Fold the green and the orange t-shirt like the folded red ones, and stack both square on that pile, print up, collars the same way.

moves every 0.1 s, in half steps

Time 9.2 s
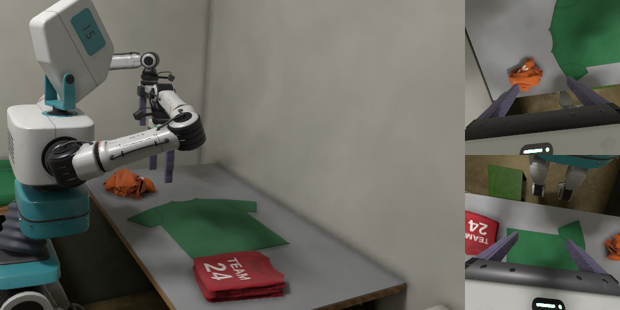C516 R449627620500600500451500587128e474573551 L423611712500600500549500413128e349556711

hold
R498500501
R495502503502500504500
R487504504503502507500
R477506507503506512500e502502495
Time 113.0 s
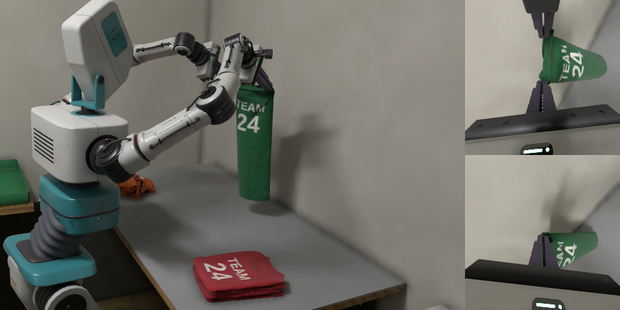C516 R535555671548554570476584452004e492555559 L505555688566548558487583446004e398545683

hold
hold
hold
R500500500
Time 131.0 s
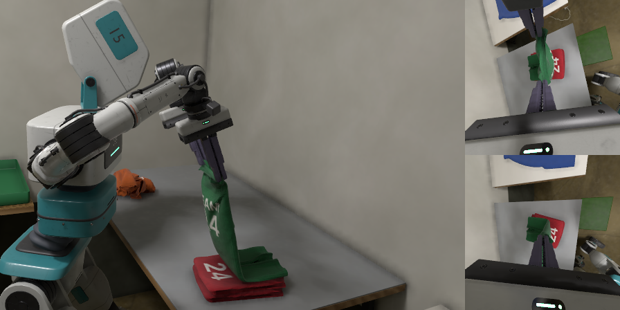C516 R498600539533594511413535465004e429564479 L486600570541591492414535462004e455553649

R480536492498500510500 L481536493499500512500
R482536491498500510500 L483534493499500512500
R485536492498500510500 L483536493498502510500
R486534493498500510500 L486536493498502510500
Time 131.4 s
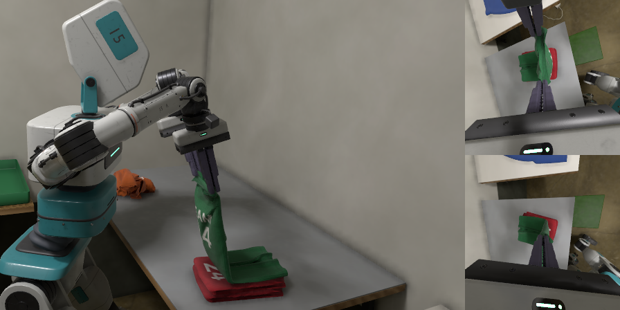C516 R494608537526596510411528465004e429567478 L482608568534594491412528463004e457556649

R487534495498500510500 L488534494496500511500
R489534496496500511500 L488532494496500511500
R491532495495500509500e503502501 L492532497498500510500
R493530495496500506500 L492532497500500509500
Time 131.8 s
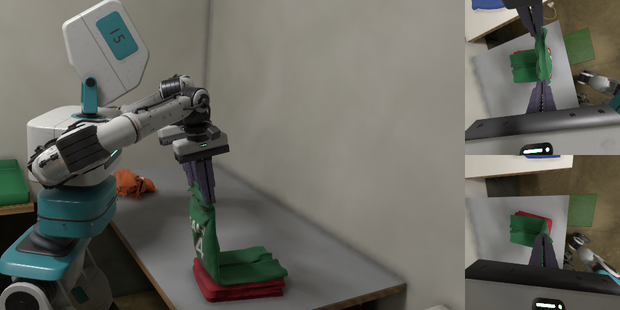C516 R492615536520598507409521464004e430568477 L480615568527596490410521462004e460560649

R494528496496500506500 L492528497499502507500
R495526498497500508500 L494526496498502505500
R497516499 L498516501498500505500
Le498496501
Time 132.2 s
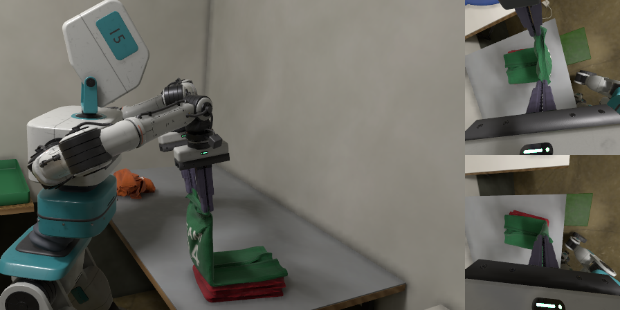C516 R491620535516599506408517464004e431570478 L479620567522597488409517462004e462563649

L499500498500500500500
L499498498
hold
hold
hold
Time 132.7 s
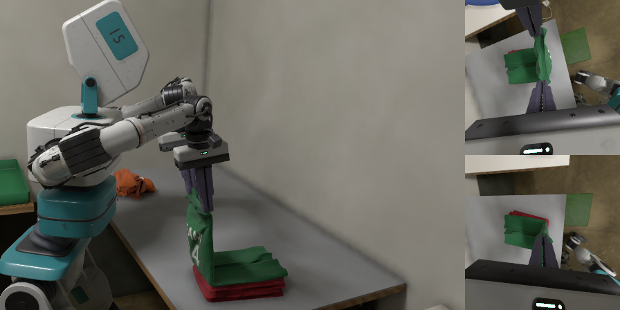C516 R491620535516599506408517464004e431570478 L479620567523597489409517462004e461562649

hold
hold
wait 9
R511502504 L512502506501500502500
R522502509 L522502509
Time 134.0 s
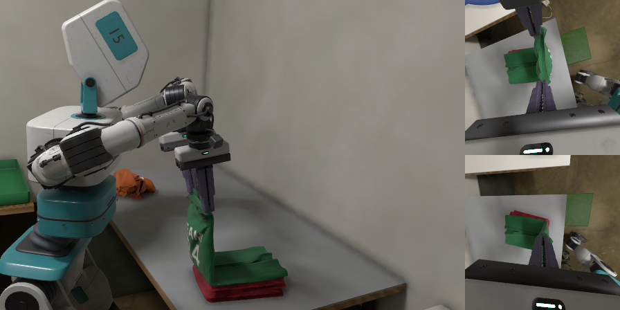C516 R493620536516599506408517464004e431570478 L480620568523597489409517462004e461562650

R530502512499500503500 L530504512499500503500
R530504512 L530504512499500503500
R529506510499500503500 L530506512499500503500
R531506510e522490523 L530506512501500502500
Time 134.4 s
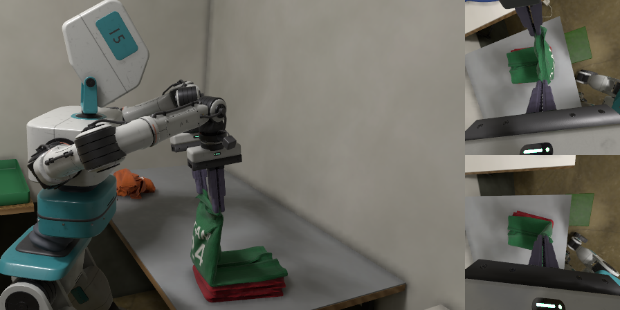C516 R499621538513599505408515464004e437569483 L487621570521597488409515462004e463565652

R533506513498500501500 L531506514501500502500
R533506513498500501500 L531508514500500504500
R532510511499500503500 L533510513
R535510512 L535510512499500503500
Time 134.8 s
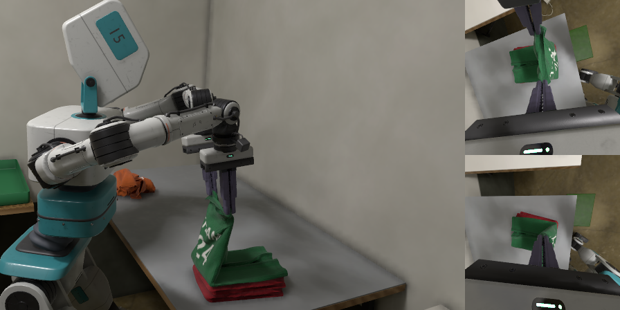C516 R507623541512599505408513463004e442568488 L494623573518598489408513463004e464568653

R535512512498500501500 L533510513499500503500
R535514512498500501500 L534512515
R536516514499500503500 L536516514501500502500
R536518514498500501500 L536520514500500504500
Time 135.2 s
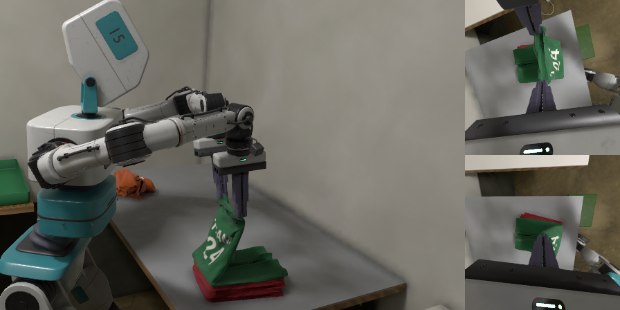C516 R514626544510599504408511463004e449569495 L501626576516598488408511463004e465571654

R534522515496500502500 L536520514
R533522513e525504534 L534522515499500503500
R535524512498500501500e523504534 L533524513501500502500
R533524513498500501500 L532526511501500502500
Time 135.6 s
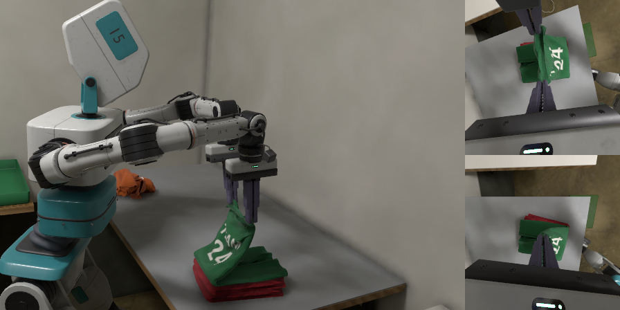C516 R522631547508600502407509463004e454570502 L509631579514598489408509463004e467575654

R530526512 L529526510499500503500
R529528510498500501500 L529526510499500503500
R527528509498502501500 L528528511501500502500e504512494
R527530509498500501500 L525530510501500502500e504512494
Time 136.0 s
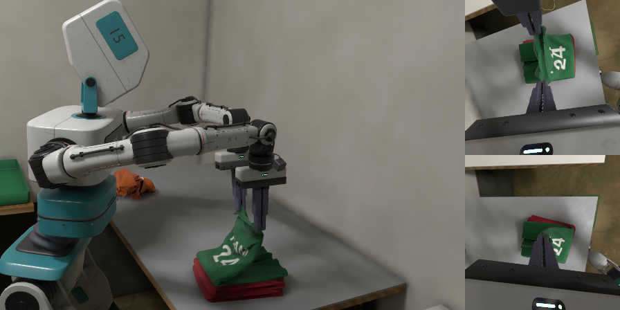C516 R527636549507600501407507464004e459574509 L515636581512599488407507463004e468579653

R525532510498500501500 L525532510499500503500e505516496
R524534508498500501500 L525536510
R523536507498500501500 L522536509501500502500
R521536508498500501500 L519534507501500502500
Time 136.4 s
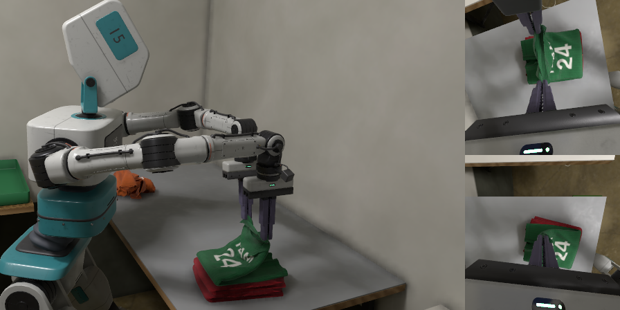C516 R533645551506600499407505463004e463578515 L520645584510599489407505463004e469583652

R520536508498500501500 L519534507501500502500
R517534507 L517536507499500503500
R516532506497500499500 L516534506
R513532505 L513532505501500502500
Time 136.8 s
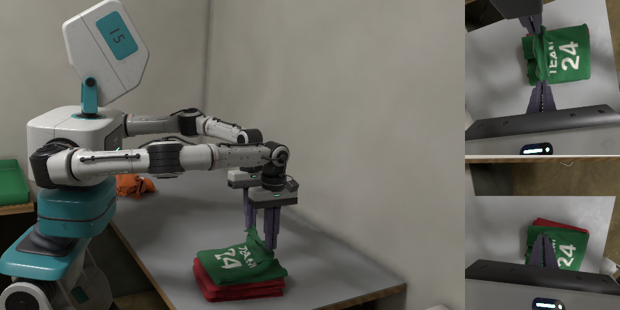C516 R537652553505600498407504463004e465583520 L524652585509599488407504463004e470588651

R512532506498500501500 L512532506
R511534504 L512532506
R511532504498500501500 L511532504498500501500
R510530502 L508530503
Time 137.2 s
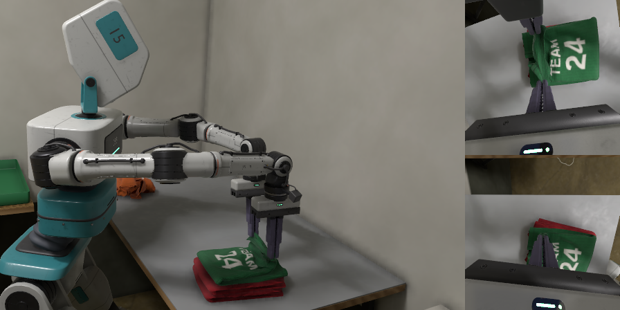C516 R539659554504600497407503463004e467588525 L526659586508599488407503463004e470592649

R508528503498500501500 L505530502499500503500
R505526502 L505526502
R504516503497500499500 L503516501
Re501494506
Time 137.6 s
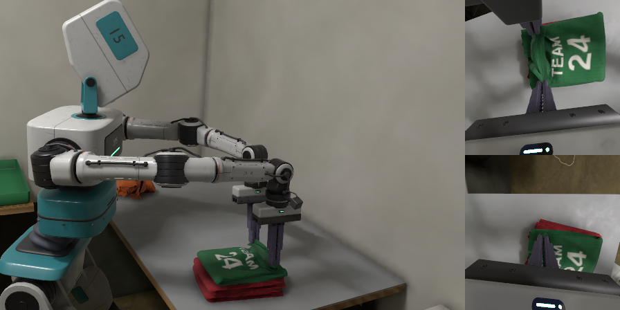C516 R540664555504600496407502463004e468591528 L527664586507599488407502463004e470596648

hold
hold
R500502500501500502500
hold
